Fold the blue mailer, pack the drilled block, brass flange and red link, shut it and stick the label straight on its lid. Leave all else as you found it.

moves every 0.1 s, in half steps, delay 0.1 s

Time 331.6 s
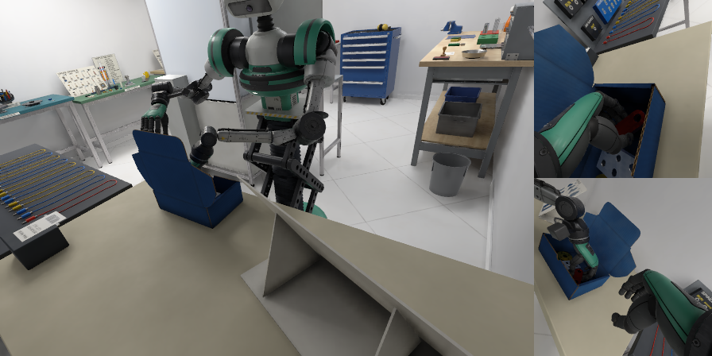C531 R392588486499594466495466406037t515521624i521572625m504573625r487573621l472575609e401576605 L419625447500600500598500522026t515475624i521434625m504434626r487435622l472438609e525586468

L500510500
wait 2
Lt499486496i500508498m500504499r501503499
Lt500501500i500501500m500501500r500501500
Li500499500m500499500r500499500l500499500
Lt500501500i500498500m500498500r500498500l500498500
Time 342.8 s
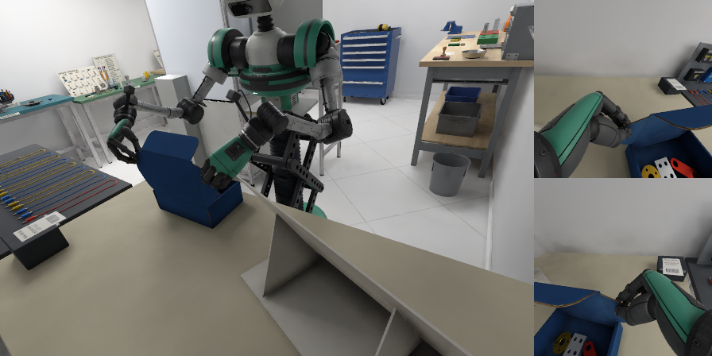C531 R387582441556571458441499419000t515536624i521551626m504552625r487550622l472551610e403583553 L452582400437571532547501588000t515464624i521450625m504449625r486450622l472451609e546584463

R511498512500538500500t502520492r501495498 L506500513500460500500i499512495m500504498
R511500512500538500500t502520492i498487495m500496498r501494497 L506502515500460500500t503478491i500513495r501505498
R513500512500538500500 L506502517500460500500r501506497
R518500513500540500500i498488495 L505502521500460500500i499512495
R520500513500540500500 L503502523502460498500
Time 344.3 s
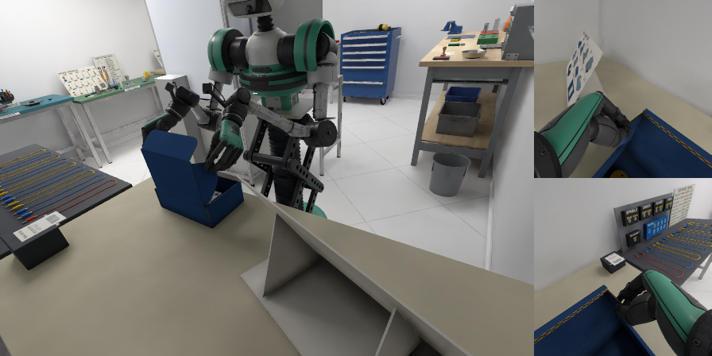C531 R400582446498570428400499502000t518539623i521555626m504550624r488544620l473549610e423596552 L450582414436570467455501589000t516463624i519449626m504451623r488454620l472451609e537596480

R524502485t497517493m501499500e500494482 L478504513t500478491m500502499e483492492
R516502490 L485504508
Lt497479491
Rt494517493
Rt495513495i497486495 Lt497484494i501513495
R509500493500492500500t498504499i499495499m500499500 L494504503t499494498i501504499m500501500
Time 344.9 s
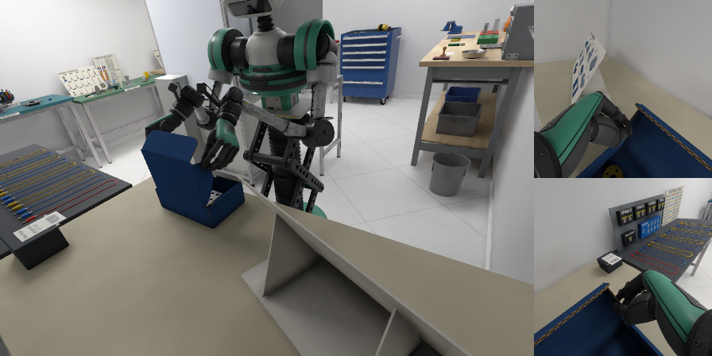C531 R402582445494570429400499508000t520539624i523556627m505550624r489545620l473549610e423595549 L448582415438569463449501586000t518463624i519447626m505451623r488454620l472451609e534595478

R507500495500490500500t500499500i501500500m500501500l500501500 L498504502502510498500t500501500i499499500m500499500l500499500
R502500498500490500500t500499500i501500500r500502500l500502500 L500504502502510498500i499498501m500498501r500498500l500498500
R498502502500490498500t500498499i501501499m500502499r500503500l500503500 L502504500502510500500t499501499i499498500m500497500r500497500l500497500
R493500505500490498500t500499499i501505500m500503500r500503500l500503500 L507504495502510500500t499501499i499497500m500497500r500497500l500497500
R489500509500490500500t499495500i500507499m500508501r500508501l499507500 L513502492502510500500t499505500i499494499m500493500r500492500l499493500
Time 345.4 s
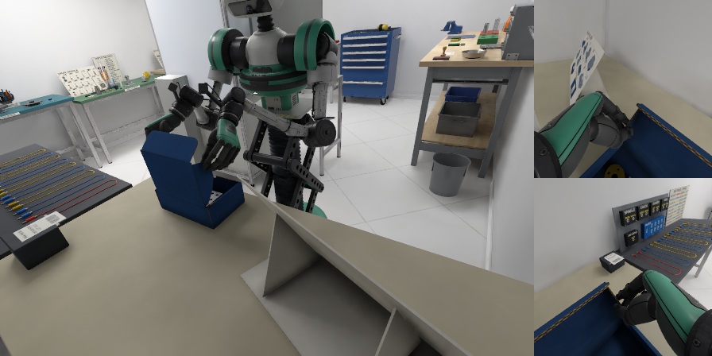C531 R402582445497570429400499503004t520536624i523558628m505552624r489547620l473551610e422595550 L449582415437570466453501588003t519465624i519444627m505450623r488452620l473449609e536595478

R486500510500490500500t497488501i500511497m500512501r500515501l499517500 L517500492500508498500t498510500i501491498m500488501r500484501l499483500
R484500512500492500500t496484501i498517494m500518501r500519501l500517500 L519500493500508498500t498514501i501481497m500482502r500480501l500484500
R479496521502490500500t497482500i498518496m500520500r500519500l499519500 L529496492500510500500t498517500i502481498m500478501r500480501l500480500
R474492531502486500500t498486500i498512500r499519500l500515500 L540492489500514500500t498514500i502485500m500481500
R467492534500484500500t499493500m500508500r499511500l500511499 L545492484500516500500t499508500i501494501m500489500r500489500l501490500
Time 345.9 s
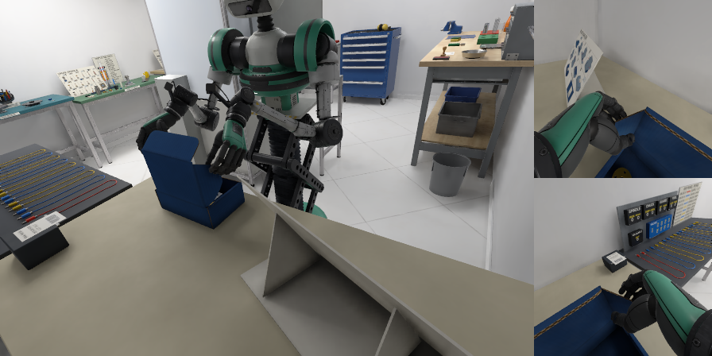C531 R399582448503570429400500495039t517520624i522576623m505572625r488568622l472571610e419595556 L454582413435570471460501592037t516480625i519425624m504429625r488430621l472429609e542595477

R459496531500484500500t499498500i500500502r499507500l501506499e467492546 L543494478500516500500t499502500m500497500l501494500
R454500524500484500500e466488544 L542500471500516500500l500496500e554488491
R451502520500484500500 L537502465500516500500
R451504503500486500500 L526504457500514500500i501500500
R451506489500490500500 L513506451500512500500
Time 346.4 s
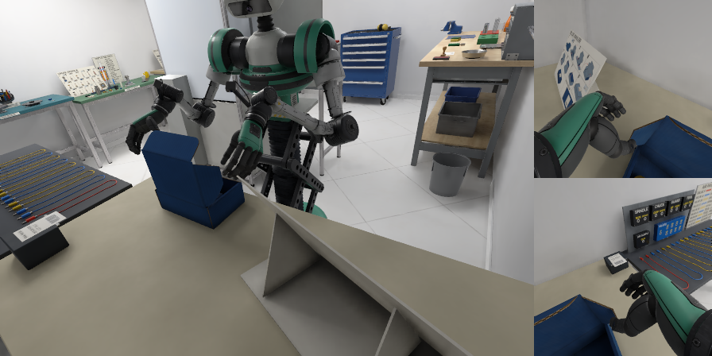C531 R388581455513570430402499480052t515513624i521581625m505580625r487581621l473583609e411593567 L464581407431570481474501597052t515487624i520419625m504419625r488419621l473418609e555593476

R450506479500490500500 L503506448500510500500
R455508478500490500500 L499506449500508500500
R475506474 L489506466500506500500
R498504473500496500500 L478504487500506500500
R510502473500496500500 L470502496
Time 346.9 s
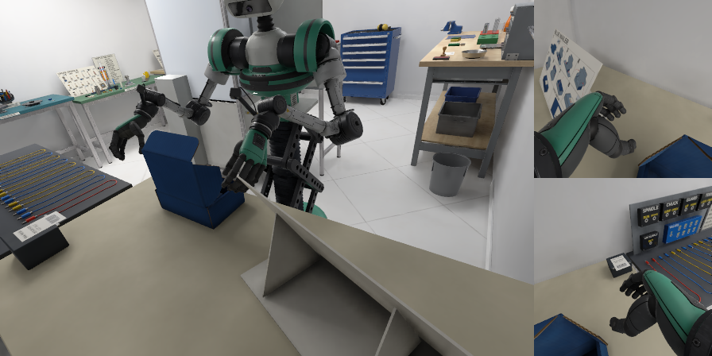C531 R378583450520571432404499472052t515513624i521580625m505580625r487581621l473583609e407590565 L465583395430571488483501599052t515487624i521419625m504419625r488419621l472417609e556590471

R510502473498496500500 L472502496500504500500
R506500483 L482502498
hold
hold
hold
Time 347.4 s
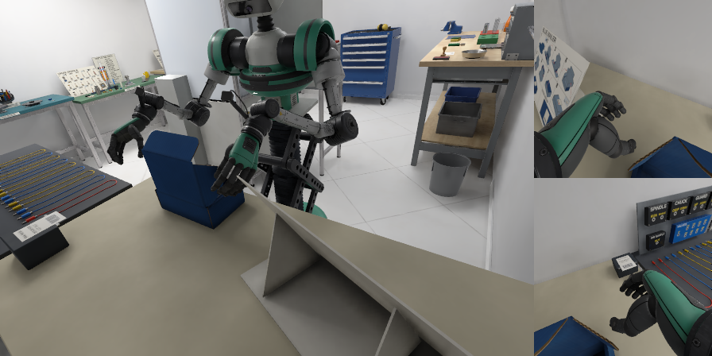C531 R379583445521570432405499469052t515513624i521580625m505580625r487581621l473583609e407589561 L459584394430571490486500599052t515487624i521419625m504419625r488419621l472417609e552590469

R500500500
R502500500502500500500 L500500502
R516500504504502499500 L496500514502506498500
R531500510505504497500 L492502527505514497500
R539502509502498498500 L487502533500520500500
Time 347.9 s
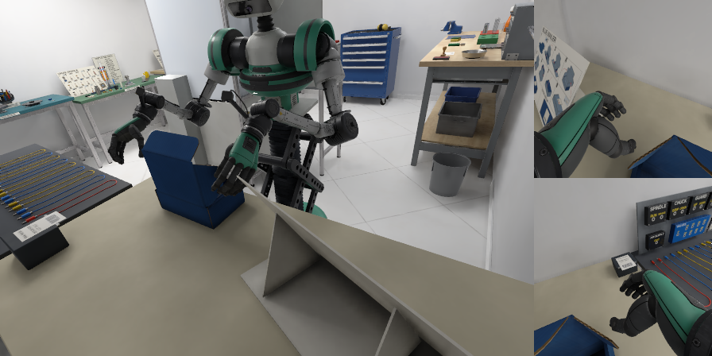C531 R380583446521571433405500470052t515513624i521580625m505580625r487581621l473583609e408590561 L459584396430571491487500599052t515487624i521419625m504419625r488419621l472417609e552590469

R540502505500490500500 L485502532495526503500
R538504501495480503500 L482502530493530505500e526494500
R537504497493472505500 L481502524491534505500
R532502490493466505500 L477498517495536503500t501501500
R526498487494462503500e474484511 L478494511498538500500
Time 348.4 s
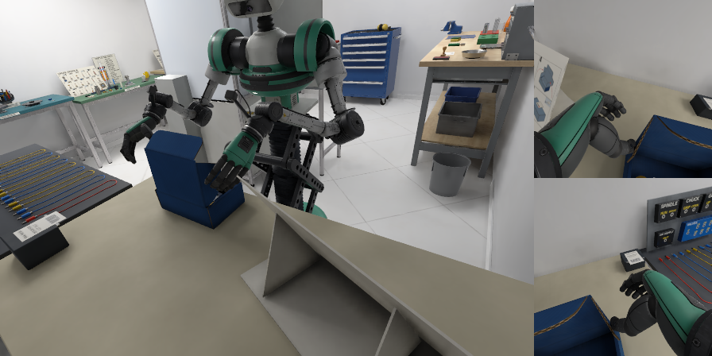C531 R391584447528570435409498459051t515514624i521580625m505580625r487581621l473583609e409591564 L455585404428570505511504599051t514486624i521419625m504419625r488419621l472417609e557588469

R521494483498460502500t501497500 L477492507498538500500
R517492482500460502500 L479492507500538500500
R517490482500460500500 L479490507500538500500t502502500
R516492484500460500500t502497501 L481492507500538500500
R516492486500462502500t502497501 L483494508498538500500t503502500
